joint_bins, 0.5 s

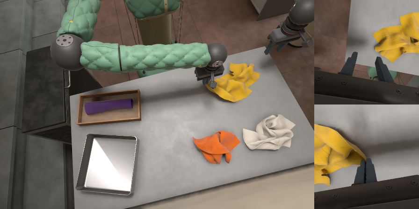R joints 98 17 -102 104 95 -78 85, 678 127 78, 0 0 -100, 1 -100 0, 2. L joints 109 75 -108 120 -86 88 -136, 632 446 137, 0 0 -100, 1 -100 0, 45. Torso joints 570. Base. Camera 1028 -108 830, -36 -2 -93, 21 97 -10

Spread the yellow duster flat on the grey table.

128 128 128 128 128 128 128 1 120 115 128 150 124 119 123 97 127 128 128 128
